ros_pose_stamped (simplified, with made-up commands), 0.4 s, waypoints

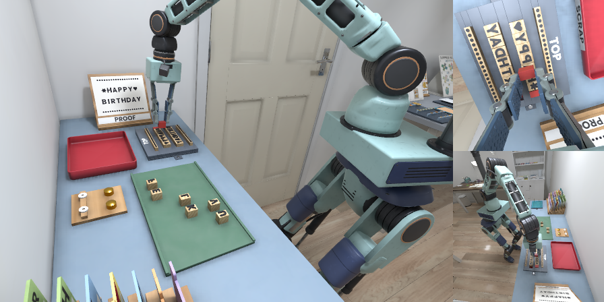R 577 -284 89, 7 4 -100, 95 30 8, 23. Base. Camera 546 547 427, -21 -85 -48, -98 19 9
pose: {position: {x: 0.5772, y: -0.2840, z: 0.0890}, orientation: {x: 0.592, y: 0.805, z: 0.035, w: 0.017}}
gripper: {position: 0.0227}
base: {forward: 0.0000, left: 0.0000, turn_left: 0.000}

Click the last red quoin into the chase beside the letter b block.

pose: {position: {x: 0.5656, y: -0.3600, z: 0.0752}, orientation: {x: 0.594, y: 0.804, z: 0.037, w: 0.025}}
gripper: {position: 0.0129}
base: {forward: 0.0000, left: 0.0002, turn_left: 0.000}
